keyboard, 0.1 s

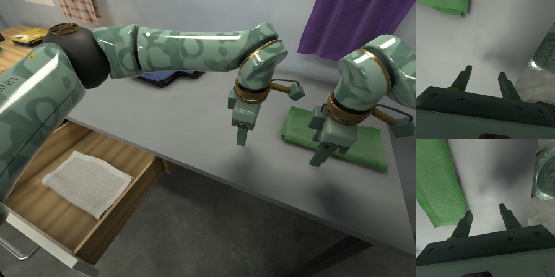R 251 343 295, 6 99 13, -37 14 -92, 60. L 94 344 359, 4 99 13, -36 14 -92, 60. Base. Head 22 46. Camera 1244, 0 72 69, 100 0 0

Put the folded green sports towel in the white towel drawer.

B 9 -9 -0.4
